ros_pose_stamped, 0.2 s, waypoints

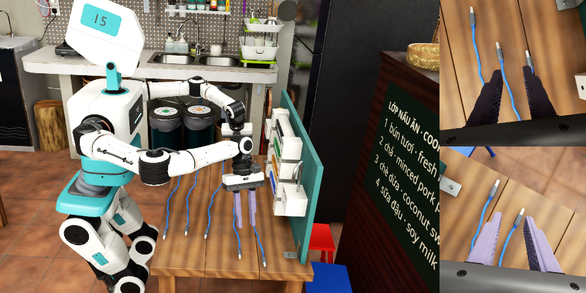R 573 -325 123, 12 -32 -94, -94 -35 -1, 35. L 550 182 119, 11 35 -93, 99 -5 9, 32. Base. Camera 493 -1317 885, -2 90 -44, 100 4 4
right_pose: {position: {x: 0.5726, y: -0.3253, z: 0.1226}, orientation: {x: 0.808, y: -0.563, z: 0.146, w: 0.098}}
right_gripper: {position: 0.0350}
left_pose: {position: {x: 0.5499, y: 0.1816, z: 0.1194}, orientation: {x: -0.706, y: -0.683, z: -0.163, w: 0.091}}
left_gripper: {position: 0.0317}
base: {forward: 0.0000, left: 0.0000, turn_left: 0.000}

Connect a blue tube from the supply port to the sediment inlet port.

right_pose: {position: {x: 0.6000, y: -0.3426, z: 0.0909}, orientation: {x: 0.807, y: -0.536, z: 0.209, w: 0.134}}
left_pose: {position: {x: 0.5726, y: 0.1807, z: 0.0887}, orientation: {x: -0.715, y: -0.653, z: -0.199, w: 0.152}}
base: {forward: -0.0004, left: 0.0001, turn_left: 0.000}
